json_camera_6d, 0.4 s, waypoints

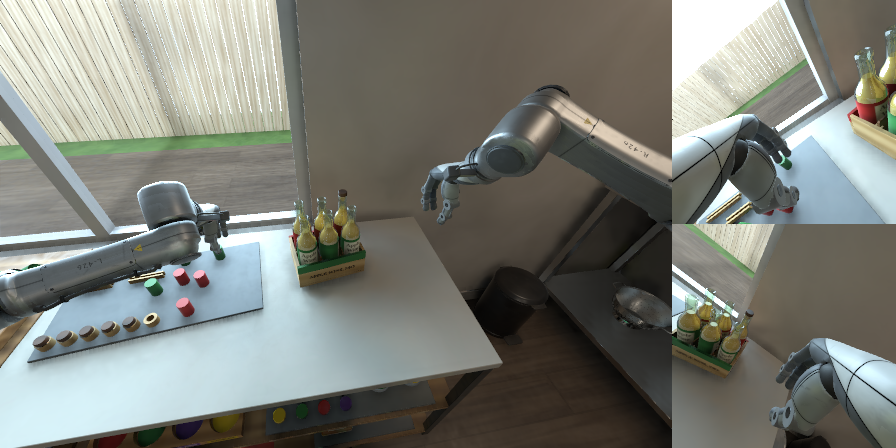R 226 -28 582, -1 76 65, -17 -64 75, 35, tips 14 25 134, 26 76 136, 7 77 135, -11 44 71. L -307 45 678, 0 74 68, 21 66 -72, 42, tips 14 -22 134, 26 -80 136, 7 -80 136, -11 -43 71. Base. Camera 1488, 0 -76 -65
{"right": {"position": [0.226, -0.028, 0.582], "rotation": [-0.986, 0.104, -0.131, -0.167, -0.640, 0.750], "gripper": 0.035, "thumb": [0.014, 0.025, 0.134], "index": [0.026, 0.076, 0.136], "middle": [0.007, 0.077, 0.135], "ring": [-0.011, 0.044, 0.071]}, "left": {"position": [-0.307, 0.045, 0.678], "rotation": [0.978, -0.140, 0.152, 0.206, 0.662, -0.721], "gripper": 0.042, "thumb": [0.014, -0.022, 0.134], "index": [0.026, -0.080, 0.136], "middle": [0.007, -0.080, 0.136], "ring": [-0.011, -0.043, 0.071]}, "base": [0.000, 0.000, 0.000]}

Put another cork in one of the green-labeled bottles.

{"right": {"position": [0.226, -0.028, 0.581], "rotation": [-0.986, 0.104, -0.130, -0.167, -0.641, 0.749], "gripper": 0.035, "thumb": [0.014, 0.025, 0.134], "index": [0.026, 0.076, 0.136], "middle": [0.007, 0.077, 0.135], "ring": [-0.011, 0.044, 0.071]}, "left": {"position": [-0.432, 0.127, 0.665], "rotation": [0.936, -0.232, 0.265, 0.352, 0.635, -0.687], "gripper": 0.042, "thumb": [0.013, -0.022, 0.134], "index": [0.026, -0.080, 0.136], "middle": [0.007, -0.080, 0.136], "ring": [-0.011, -0.043, 0.071]}, "base": [0.000, 0.000, 0.000]}
